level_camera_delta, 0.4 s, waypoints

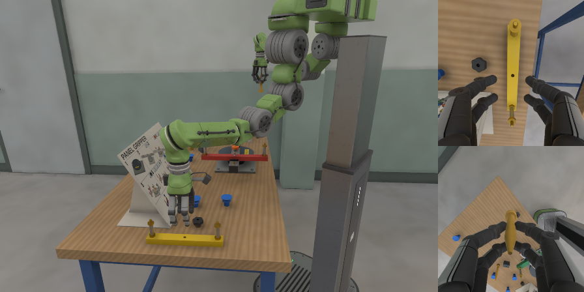R 262 202 1839, 0 100 0, 71 0 -71, 11, tips 19 -13 147, 18 13 147, -18 6 144, -18 -6 144. L -119 475 721, 1 100 0, -9 0 -100, 48, tips 18 32 147, 18 -32 147, -18 -31 147, -18 32 147. Base. Camera 572, -1 33 94, 100 2 0

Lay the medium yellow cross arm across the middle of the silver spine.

R500500501500500500489t500509496i500486494m500494498r500506497 L500514490499500501499t500499500i500500500m500500500r500499500 B500500500
